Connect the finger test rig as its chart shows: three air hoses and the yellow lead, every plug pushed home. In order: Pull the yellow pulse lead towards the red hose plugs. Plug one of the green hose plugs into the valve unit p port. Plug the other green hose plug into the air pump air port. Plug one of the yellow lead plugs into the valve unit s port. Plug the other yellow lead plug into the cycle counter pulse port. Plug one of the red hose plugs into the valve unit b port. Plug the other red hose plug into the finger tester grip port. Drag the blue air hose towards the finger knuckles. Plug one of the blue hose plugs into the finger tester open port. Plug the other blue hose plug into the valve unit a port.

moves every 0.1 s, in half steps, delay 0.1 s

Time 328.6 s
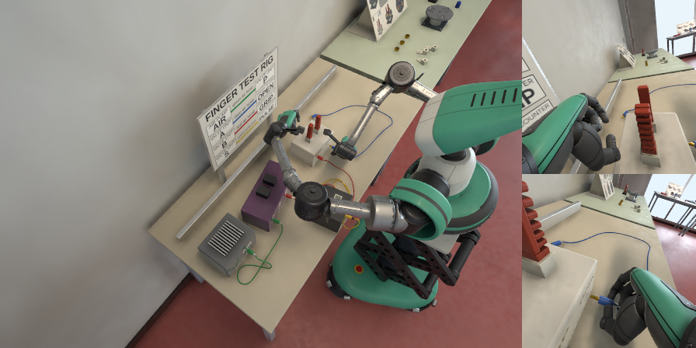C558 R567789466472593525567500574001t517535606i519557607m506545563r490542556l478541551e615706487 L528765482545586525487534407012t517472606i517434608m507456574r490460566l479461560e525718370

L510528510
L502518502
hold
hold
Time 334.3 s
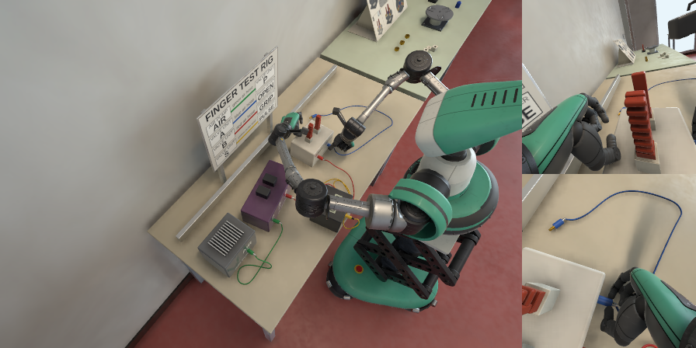C558 R562788468445583489561549562008t515530606i518563608m506545564r490542557l478541552e636708504 L530771485544586524487532406013t516473607i517434608m507456574r490460566l479461560e526721372

R505458495t502499500i500501500m500500506r500499503l500499503e510472500 L486448472500502502500t500499500
R510444498502496500500m500500506r500497504l500500502 L481432459497504505500t502498499
R519430514508482500500r500498504l500500502 L476426446492506510500
R530424534515468501500 L476428436487508515500
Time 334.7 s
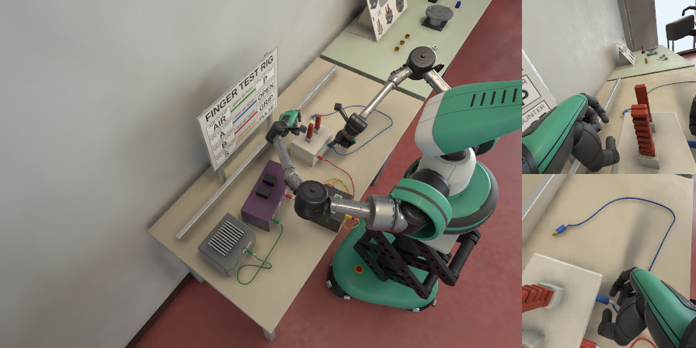C558 R564778468445583488559548564012t517528606i517566608m506544572r490540562l478539555e640702505 L526760478542588523485531406013t516473607i517434608m507456574r490460566l479461560e525713365

R539436555522454499500r500500502 L478434429482510520500
R541458567527444500500m500500501r500500502l500500502 L486436425478512523500
R537476574529440500500 L505440429477514526500e515436466
R530484581529440500500e603506514 L524446440475514526500
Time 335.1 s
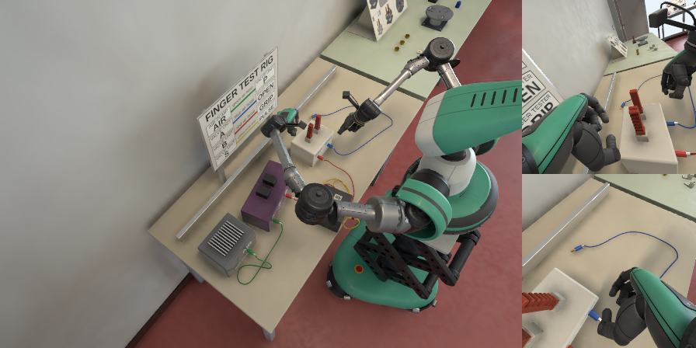C558 R571768478449584484537539584012t517528606i518566608m506544574r490540564l478539557e654698508 L522749465531594511477519405012t517472606i517434608m507456574r490460566l479461560e526704358

R516492591529440500500l501500501 L532458458480512521500
R499498600529440502500 L527470474485508514500
R476514606527446500500 L515488486
R456524608525454501500 L505496495497502503500
